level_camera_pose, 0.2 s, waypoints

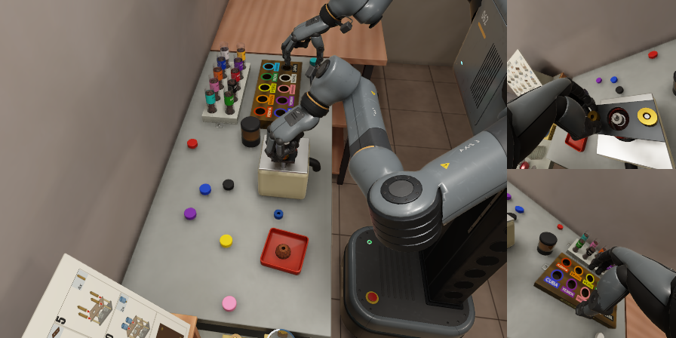R 134 646 968, -1 100 0, -99 -1 16, 73, tips 17 2 123, 28 91 125, 6 91 125, -13 40 67. L 59 667 620, 0 100 0, 92 0 39, 19, tips 17 -27 123, 25 -62 125, 6 -62 124, -13 -41 66. Base. Camera 1642, -2 76 65, 100 2 0
R534662492499600500401499516073t500500500i500500500m500500500r500500500 L515667405500600500592500539019t500500500i500500500m500500500r500500500 B500500500

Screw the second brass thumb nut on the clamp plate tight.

R534661492499600500401499516073i500501500m500501500 L515667405501600500600499499002t502482495i499508497m500508497r500500497
